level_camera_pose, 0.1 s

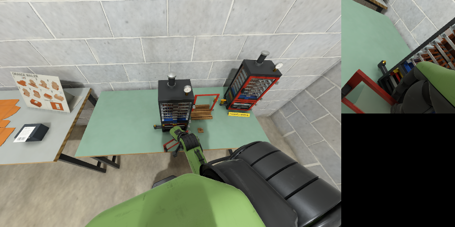R 35 674 284, 12 99 12, -55 -3 84, 3, tips 15 39 124, 23 57 126, 6 57 125, -10 38 58. Base. Head -22 55. Camera 1587, 0 82 57, 100 0 0
R509669321512599512445497584003t500500500i500500500m500500500r500500500 B500500500 E500500

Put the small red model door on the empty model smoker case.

R509669321512599511445497584000t502519492i498490497m499491495r500500501 B496500511
